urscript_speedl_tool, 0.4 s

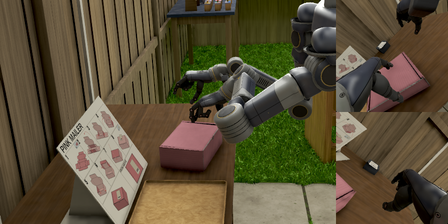R 14 661 1906, -56 82 5, -82 -57 4, 43, tips 15 5 125, 15 82 126, 6 44 75, -10 40 66, -21 39 60. L 95 698 1705, -16 98 6, 91 18 -38, 91, tips 15 7 124, 23 -99 126, 7 -99 126, -10 -40 66, -22 -39 59. Base. Camera 1595, -2 36 93, 100 7 0

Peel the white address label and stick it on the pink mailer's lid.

speedl(in_tool([0.090, 0.168, 0.122, 0.01, 0.05, -0.09]), a=5) # right
rq_move(198) # right
set_thumb([0.000, 0.031, 0.000]) # right
set_index([0.000, -0.017, 0.000]) # right
set_middle([0.000, 0.000, 0.000]) # right
set_ring([0.000, 0.000, 0.000]) # right
set_little([0.000, 0.000, 0.000]) # right
speedl(in_tool([-0.084, -0.022, -0.032, -0.04, 0.07, 0.58]), a=5) # left
rq_move(102) # left
set_thumb([0.001, -0.041, 0.000]) # left
set_index([-0.001, 0.031, 0.000]) # left
set_middle([0.000, 0.037, 0.000]) # left
set_ring([0.000, 0.001, 0.003]) # left
set_little([0.000, 0.000, 0.000]) # left
set_base([0.000, 0.000, 0.000])
